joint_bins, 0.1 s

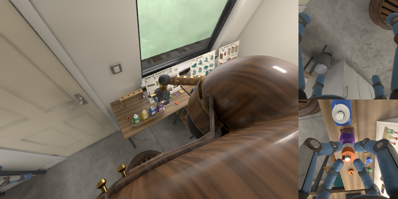R joints 90 73 -115 128 61 -82 102, 440 -410 969, 0 -1 -100, 52 -85 1, 43, tips 0 -31 179, 31 0 179, 0 31 179, -31 1 179. L joints -75 -66 103 137 82 -115 117, 366 515 1194, 0 0 -100, 0 -100 0, 195, tips 0 110 179, 110 0 179, 0 -110 179, -110 0 179. Torso joints 498. Base. Head -35 55. Camera 92 -41 1731, 47 -33 -82, -57 -82 0

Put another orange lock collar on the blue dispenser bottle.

128 131 131 130 132 126 125 64 128 125 128 132 128 128 128 131 128 124 127 128 128 128 128 128 128 128 128 255 128 128 128 128 128 128 128 128 128 128 128 128 128 128 128 128 128 128
